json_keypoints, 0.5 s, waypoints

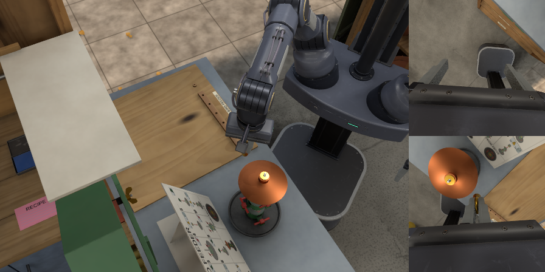R 590 -162 357, 0 0 -100, 32 -95 0, 5. L 423 282 301, 0 0 -100, 0 -100 0, 110. Base. Camera 1114 30 1306, -45 -27 -85, -53 85 0
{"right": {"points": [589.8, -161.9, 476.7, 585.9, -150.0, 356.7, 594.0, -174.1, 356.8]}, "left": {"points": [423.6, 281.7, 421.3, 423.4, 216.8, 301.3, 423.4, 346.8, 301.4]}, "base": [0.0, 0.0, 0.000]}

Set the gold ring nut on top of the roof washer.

{"right": {"points": [600.7, -90.3, 469.6, 597.5, -80.9, 349.6, 603.9, -99.9, 349.6]}, "left": {"points": [423.9, 281.9, 421.1, 423.7, 217.0, 301.1, 423.7, 347.0, 301.2]}}
